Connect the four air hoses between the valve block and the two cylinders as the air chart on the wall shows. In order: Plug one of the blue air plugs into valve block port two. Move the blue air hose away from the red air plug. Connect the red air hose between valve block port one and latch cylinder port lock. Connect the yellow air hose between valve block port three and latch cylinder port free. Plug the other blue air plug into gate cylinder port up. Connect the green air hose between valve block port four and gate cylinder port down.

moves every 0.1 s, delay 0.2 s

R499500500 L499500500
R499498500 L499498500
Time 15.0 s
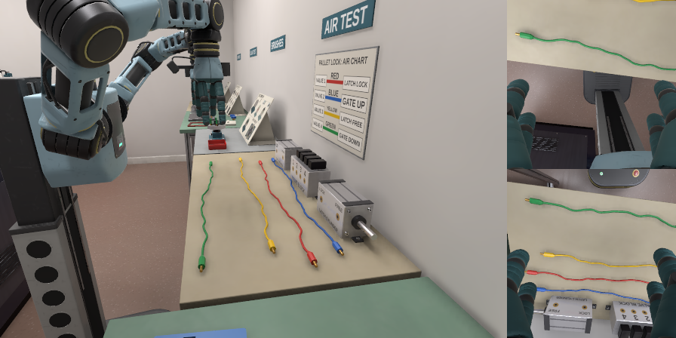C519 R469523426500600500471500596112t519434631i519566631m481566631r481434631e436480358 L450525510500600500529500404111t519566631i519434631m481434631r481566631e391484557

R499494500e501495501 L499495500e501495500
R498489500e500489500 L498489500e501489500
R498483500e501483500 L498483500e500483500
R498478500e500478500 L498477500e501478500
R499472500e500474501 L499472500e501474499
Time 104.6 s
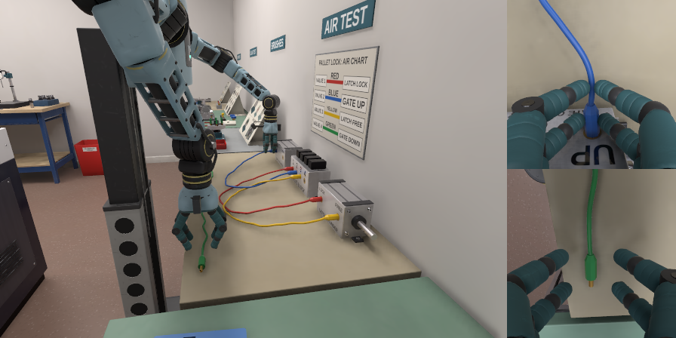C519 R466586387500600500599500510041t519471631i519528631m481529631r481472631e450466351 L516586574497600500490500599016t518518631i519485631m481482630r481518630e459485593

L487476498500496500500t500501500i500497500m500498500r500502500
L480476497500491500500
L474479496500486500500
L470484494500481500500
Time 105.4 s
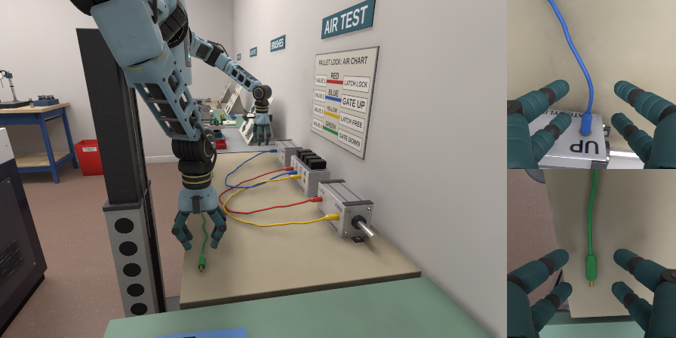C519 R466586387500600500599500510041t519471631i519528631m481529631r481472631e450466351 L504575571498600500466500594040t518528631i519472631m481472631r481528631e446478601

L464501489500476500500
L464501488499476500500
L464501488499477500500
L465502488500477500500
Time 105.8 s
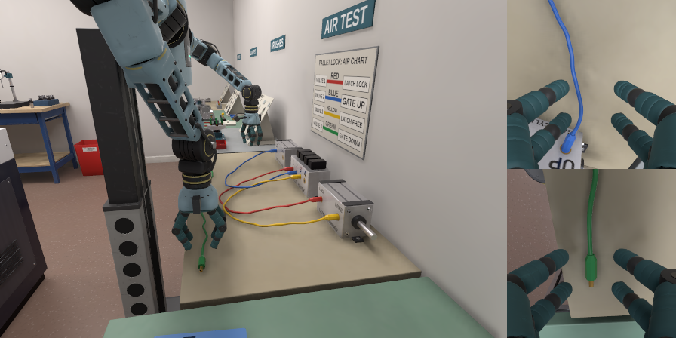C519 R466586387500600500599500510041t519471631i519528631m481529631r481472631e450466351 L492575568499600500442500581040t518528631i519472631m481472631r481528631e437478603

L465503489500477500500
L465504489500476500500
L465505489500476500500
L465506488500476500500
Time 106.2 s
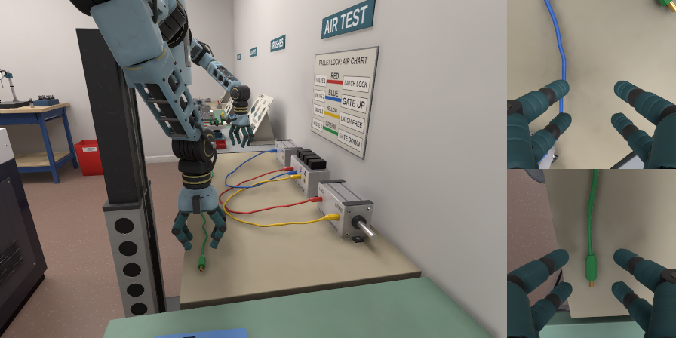C519 R466586387500600500599500510041t519471631i519528631m481529631r481472631e450466351 L480576564500600499422500562040t518528631i519472631m481472631r481528631e430477604

L465507488500477500500
L465507489500477500500
L465507489500476500500
L465508489500476500500
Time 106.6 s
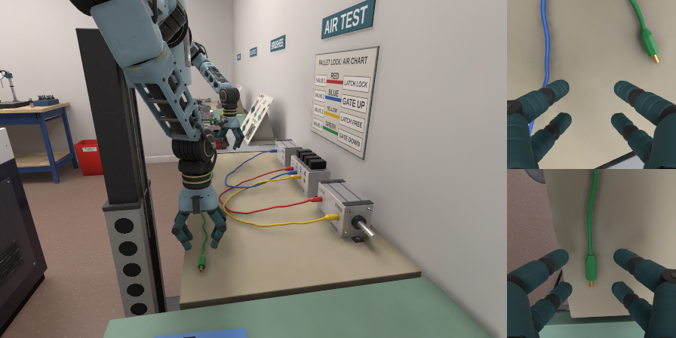C519 R466586387500600500599500510041t519471631i519528631m481529631r481472631e450466351 L469578560500600500408500539040t518528631i519472631m481472631r481528631e425477604

L465510489500476500500
L466513489500477500500
L469515490500479501500
L475515492500483501500
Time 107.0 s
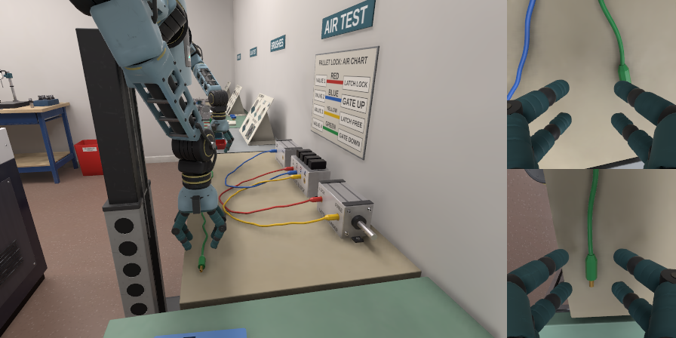C519 R466586387500600500599500510041t519471631i519528631m481529631r481472631e450466351 L457581557500600500401500512040t518528631i519472631m481472631r481528631e421477604

L482512494500488500500
L489508497500493500500
hold
hold
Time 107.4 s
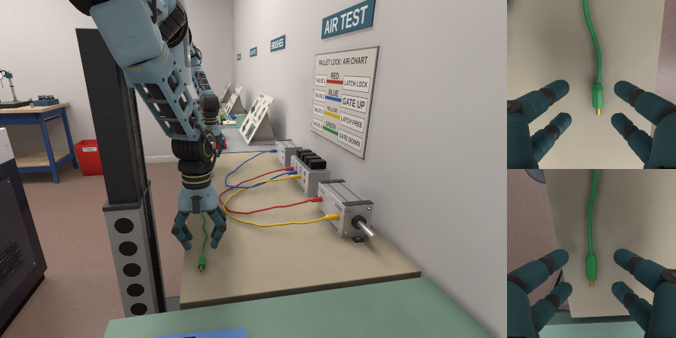C519 R466586387500600500599500510041t519471631i519528631m481529631r481472631e450466351 L449585554500600500400500493040t518528631i519472631m481472631r481528631e422479604

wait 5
L500500501
hold
hold
hold
R499509500t500505500i500495500m500495500r500504500 L499510500t500496500i500504500m500504500r500495500
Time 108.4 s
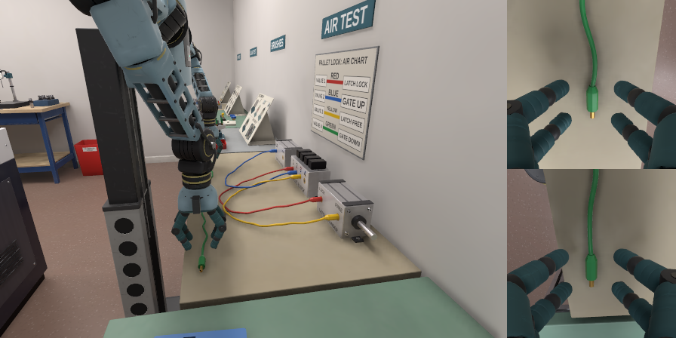C519 R466586387500600500599500510041t519471631i519528631m481529631r481472631e450466351 L449586554500600500400500491040t518528631i519472631m481472631r481528631e422479604

R499519500 L498519500
R499525500t500505500r500504500 L498525499t500496500i500504500m500505500
R500525501500500499500t500505500i500495500m500495500r500504500 L499525499500499500500t500496500i500504500m500504500r500495500
R500521500t500505500i500495500m500495500r500504500 L500521500t500496500i500504500m500504500r500495500
R499515500t500505500r500504500 L499515500t500496500i500504500m500504500
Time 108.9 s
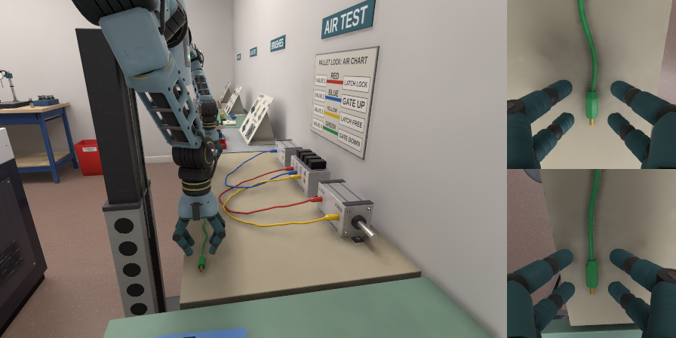C519 R466592387500600500599500510031t519477631i519524631m481524631r481476631e455472351 L448592554500600500400500491033t518524631i519475631m481476631r481524631e427484603

R499508500t500505500i500495500m500495500r500504500 L499508500t500496500i500504500m500504500r500495500
Rt500505500i500496500m500495500r500504500 Lt500496500i500504500m500504500r500496500
Rt500505500i500496500r500504500 Lt500496500i500504500m500504500r500496500
Rt500505500i500496500m500495500r500504500 Lt500496500i500504500m500504500r500496500
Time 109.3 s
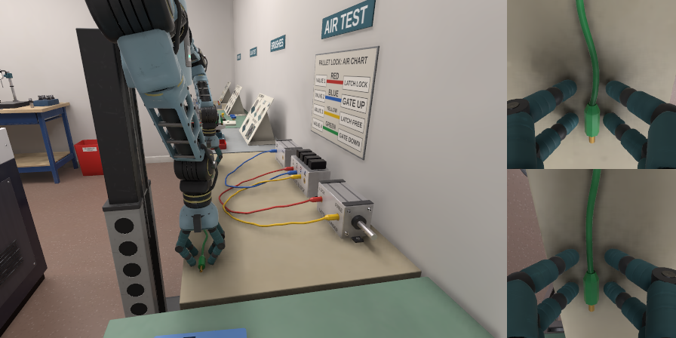C519 R466597387500600500599500510020t519482631i519519631m481519631r481480631e457475352 L449597554500600500400500490023t518520631i519480631m481480631r481519631e429486602

Rt500505500i500496500m500495500r500504500 Lt500496500i500504500m500504500r500496500
Rt500505500i500496500r500504500 Lt500496500i500504500m500499500r500496500
Rt500505500i500496500m500495500r500499500 Lt500496500i500499500r500496500
Rt500505500i500496500m500501500 Lt500496500r500496500
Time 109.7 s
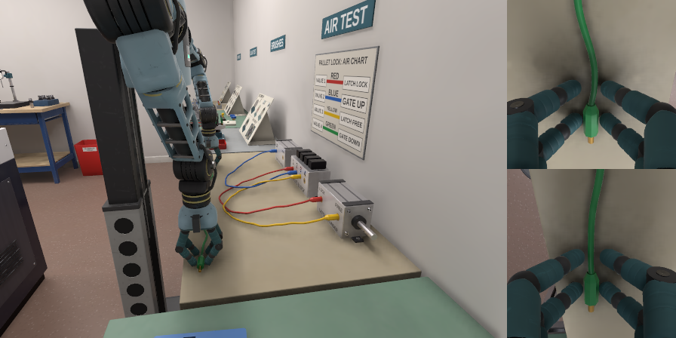C519 R466597387500600500599500510010t519488631i519514631m481514631r481484631e457475352 L448597554500600500400500490015t518515631i519484631m481484631r481515631e429486602

Rt500505500i500496500m500501500r500499500 Lt500496500r500496500
Rt500505500i500496500 Lt500496500r500501500
Rt500505500i500495500 Lt500496500
Rt500506500i500497500 Lt500496500
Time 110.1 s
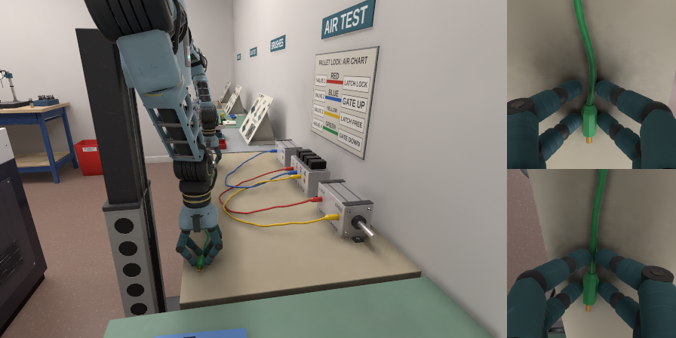C519 R466597387501600500599499510003t519492631i519511631m481514631r481483631e457475352 L448597554500600500401500490011t518510631i519483631m481482631r481513631e429486602

Rt500506499i500499499 Lt500496500
Rt500505498i500492497m500494498r500505499 Lt500496500
Rt500512493i500480491m500483493r500517494 Lt500496500
Rt500518489i500470484m500473487r500526488 Lt500496500m500499500
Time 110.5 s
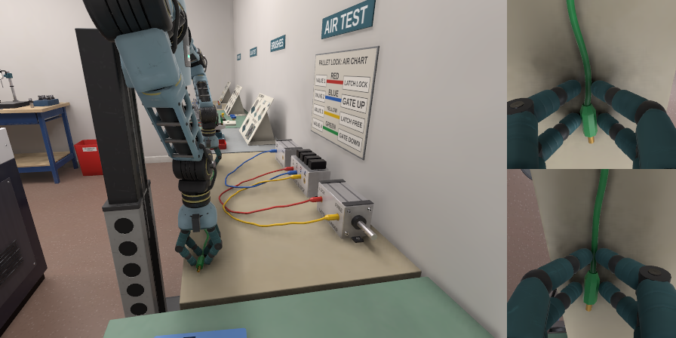C519 R465596387500600500599500510002t518494632i519512632m481515631r481483631e457474352 L448597554500600500400500490007t518507631i519483631m481482631r481514631e429486602

Rt500521488i500468482m500472485r500527486 Lt500496500
Lt500495497i500509497m500510497r500490496
Ri500470482 Lt500489493i500520492m500521492r500480491
Lt500484489i500529486m500529486r500472485
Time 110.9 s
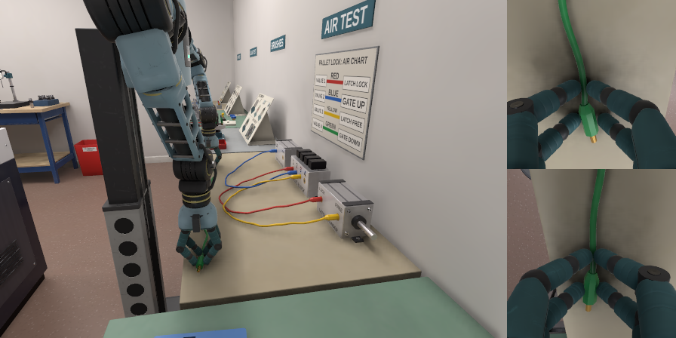C519 R466597388500600500599500510000t518493632i519509632m481512630r481486630e457475352 L448597554500600500400500490003t518502631i519482631m481481631r481514631e429486602

L500501500
Li500526487r500475486
hold
hold
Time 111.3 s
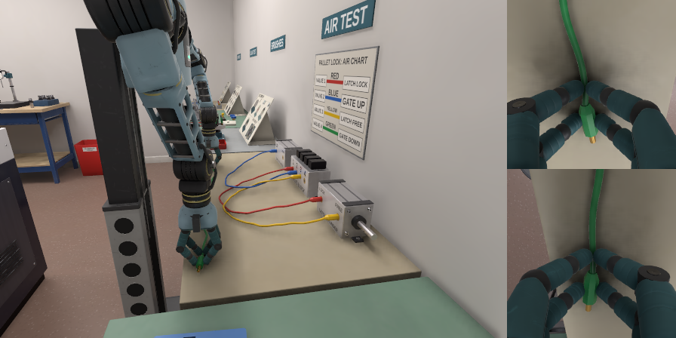C519 R466597388500600500599500510000t518494632i519509632m481512630r481486630e457475352 L448597554500600500400500490001t518502630i519485630m481484630r481510629e429486602

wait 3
R503497501500498500500 L502496499500503500500
R505492504500494500500 L504491498500506500500
R511484508500489500500 L510484498500511500500
R517478513500483500500 L515479497500516500500
R526476519500480500500 L520479498500520500500
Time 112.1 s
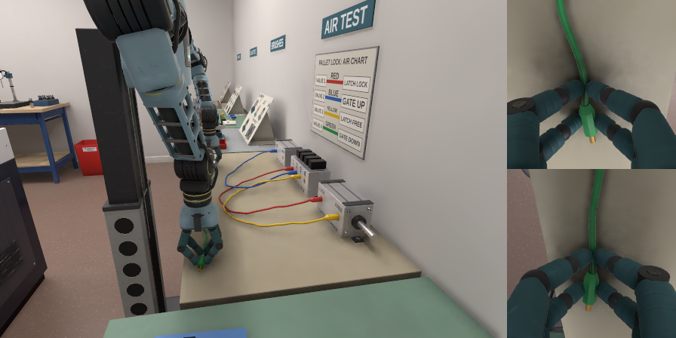C519 R467595388500600500599500514000t518494632i519509632m481512630r481486630e456474352 L449595554500600500400500494001t518502630i519485630m481484630r481510629e428485602

R533477524500477500500 L525481499500522500500
R539480528500476500500 L528485501500522500500e511494501
R542482530500476500500 L529487501500523500500
R543483531500476500500 L530488502500523500500
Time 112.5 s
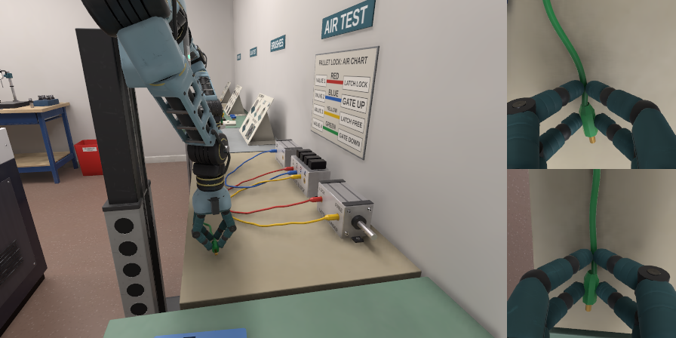C519 R476588394500600500593500537000t519494632i519509632m481511630r481486630e457473352 L456589553500600500401500517001t518502630i519485630m481484630r481510629e429483603

R542484532500476500500 L529488502500523500500
R540486535501476500500 L529488502500523500500
R537488538501476500500 L529489502500523500500
R533491542500476499500e537518518 L530489501500523499500
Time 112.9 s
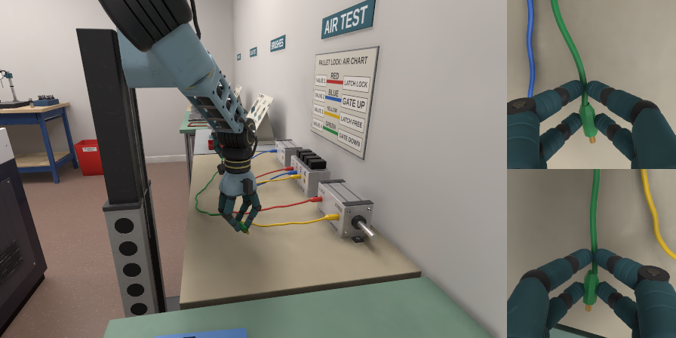C519 R491582405500600500579500561000t519494632i519509631m481511630r481486630e465478354 L467584554500600500409500542000t518502630i519486630m481484630r481510629e434481603

R530493545500476499500e540518522 L530490500500523499500
R529494547500476499500e541517526 L529492499500523500500
R528495548500476500500e540516528 L530493498500523500500
R526495549501476500500e539515532 L531494497500523500500
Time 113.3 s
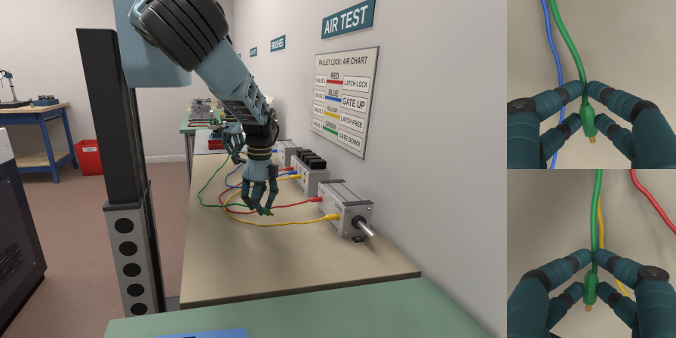C519 R502579419500600500559500581000t519494632i519509631m481511630r481486630e478484361 L477581554500600500424500565000t518502630i519486630m481484630r481510629e439481602

R523496550501476500500 L531495496500523499500
R520497551500476500500 L531495496500523499500
R517499552500476499500 L530496496500523499500
R513500554500476499500 L530497495500523500500
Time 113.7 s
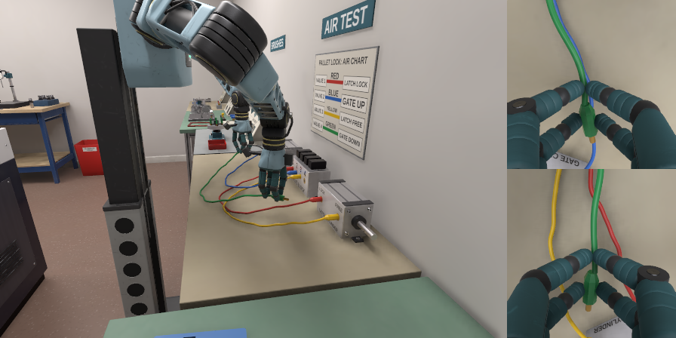C519 R511578435499600501534500594000t519494632i519509631m481511630r481486630e491489372 L487579553500600500444500583000t518502630i519486630m481484630r481510629e447481600

R511501554501476499500 L529498493500523500500
R510501555501477500500 L529500490500523500500
R510501554501477500500 L529501489500523499500e529500485
R510503552501477500500 L528504488500522499500
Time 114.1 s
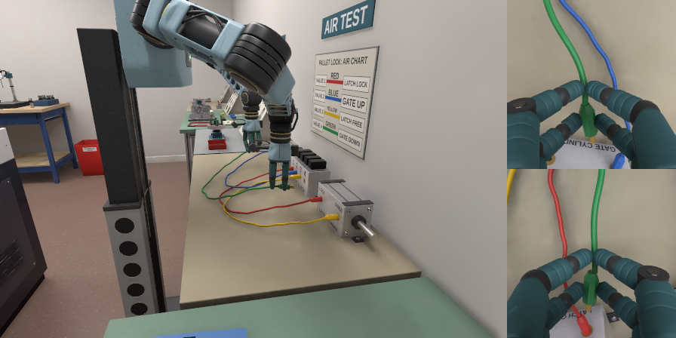C519 R516578453499600500507500600000t519494632i519509631m481511630r481486630e500494387 L498579551500600500469500595000t518502630i519486630m481484630r481510629e455481597

R510505548501479499500 L527506489500520499500
R511511538501484499500 L524512492500515499500
R512516527500489499500e506507534 L521516495500511500500
R510517515e503506524 L515517498
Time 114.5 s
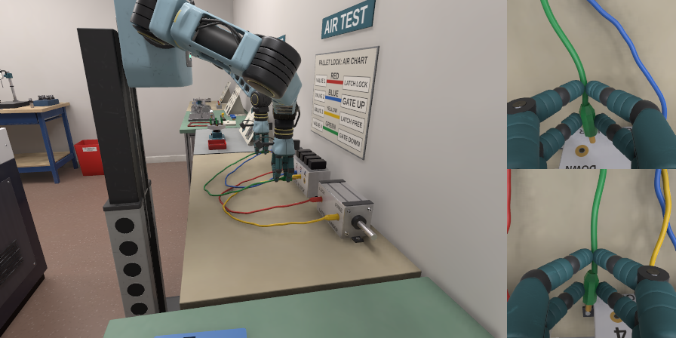C519 R521580470499600500481500598000t519494632i519509631m481511630r481486630e505497403 L508580547500600500493500600000t518502630i519486630m481484630r481510629e463482591

R508514507 L510514499
R504509502501499500500 L505509499
hold
hold
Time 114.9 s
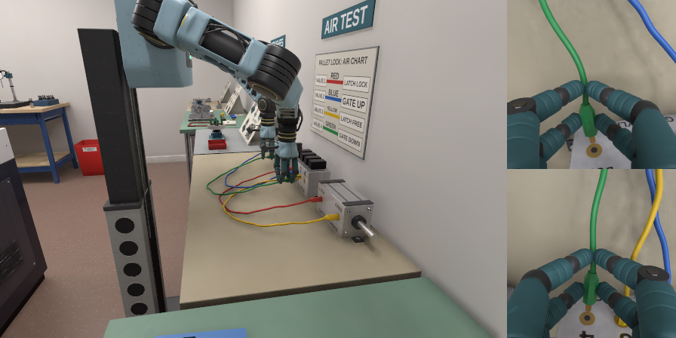C519 R524585476499600499474500597000t519494632i519509631m481511630r481486630e506498409 L513586547499600500500500600000t518502630i519486630m481484630r481510629e467485588

hold
hold
hold
hold
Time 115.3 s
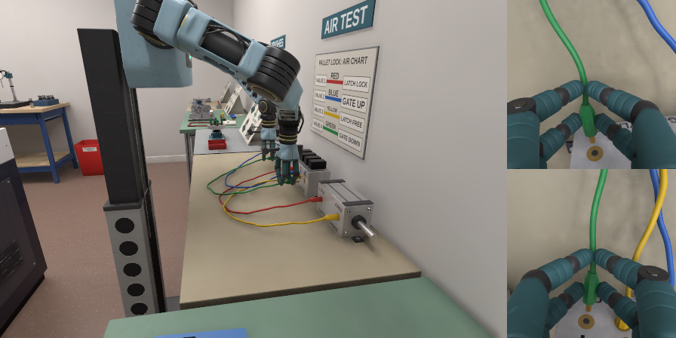C519 R524586476499600500474500597000t519494631i519509631m481511630r481486630e506499409 L513587547500600500500500600000t518502630i519486630m481484630r481510629e467485587

L498498499
hold
hold
L499499499
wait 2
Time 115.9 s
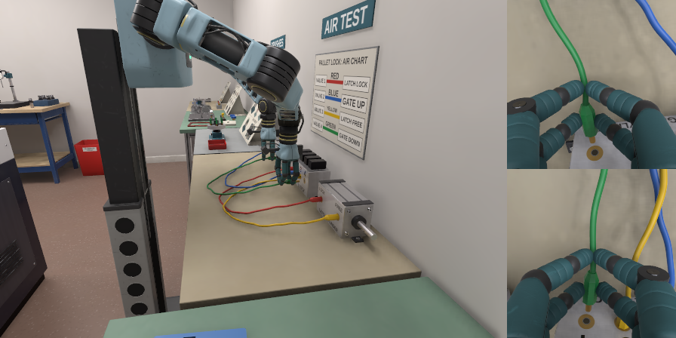C519 R525586476499600500474500597000t519494631i519509632m481511630r481486630e506499409 L513586547500600500500500600000t518502630i519485630m481484630r481510629e467485588

R500499499 L500500499
R502499500 L502500499
R504499500 L503499500
R505499500 L504499500
R505499500499500501500 L505499500
R504499500 L505499500
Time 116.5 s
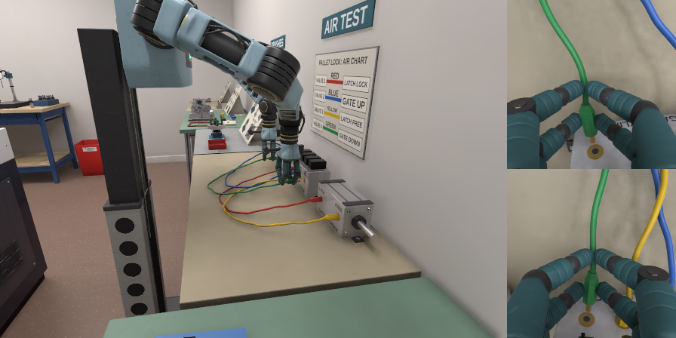C519 R525586476499600500474500597000t519495631i519509632m481511630r481486630e506499409 L514587547500600500500500600000t518502630i519485630m481484630r481510629e468486587

R505499500 L505499500500499500500
R505499500500501500500 L505499500
R505499501 L506499500
R506499501 L506499500
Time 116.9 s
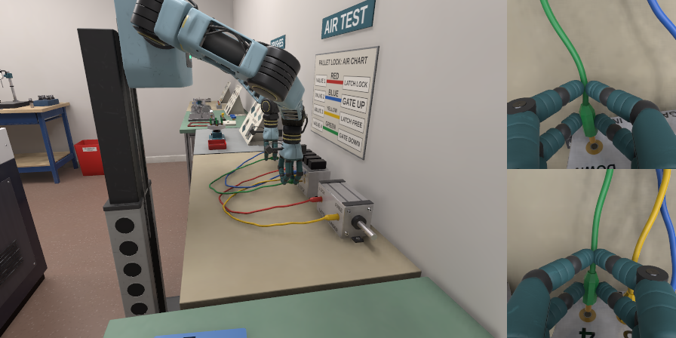C519 R528586476497600499474500597000t519496631i519508631m481511630r481486630e506499411 L516587547500600500499500600000t518502630i519485630m481484630r481510629e469486586

R506500501 L506499500
R506500500 L506499501
R506499500 L506499501
R507499500 L507500501
